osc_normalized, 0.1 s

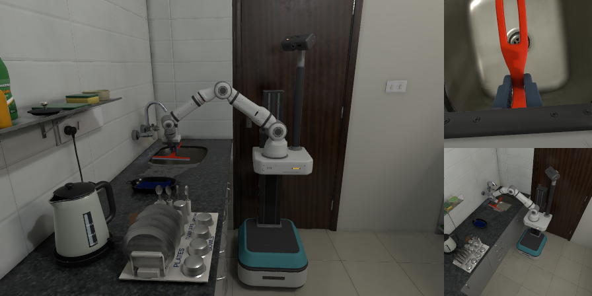R 58 -633 895, -38 3 -93, 9 100 0, 18. Base. Camera 1716 -201 1419, -96 -7 -29, -7 100 -2

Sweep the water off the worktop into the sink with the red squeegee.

[0.166, 0.044, 0.004, 0.000, 0.010, 0.053, 0.85, 0.000, 0.000, 0.000]
